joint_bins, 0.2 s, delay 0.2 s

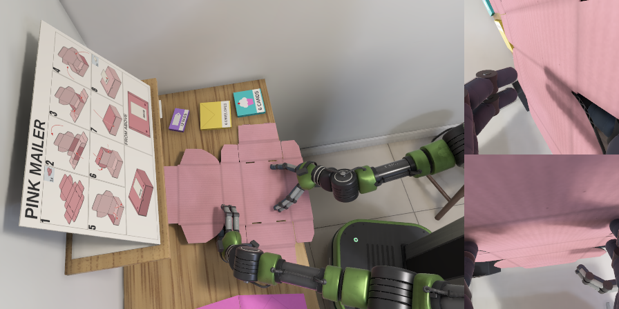R joints -20 -10 92 -60 -55 -34, 554 -150 841, 79 17 -59, -17 98 6, 126, tips 0 -75 145, 12 74 146, -12 74 147. L joints -10 32 42 22 -45 -89, 715 -29 866, 31 -86 -40, 32 49 -81, 50, tips 0 35 145, 12 -32 147, -12 -32 147. Torso joints 699. Base. Camera 603 267 1966, 9 -42 -90, -99 -10 -5

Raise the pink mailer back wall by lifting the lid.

128 128 128 128 128 128 255 128 128 128 128 128 128 128 128 128 128 116 150 135 133 104 74 128 127 129 128 128 128 128 128 128 128 128 128 128
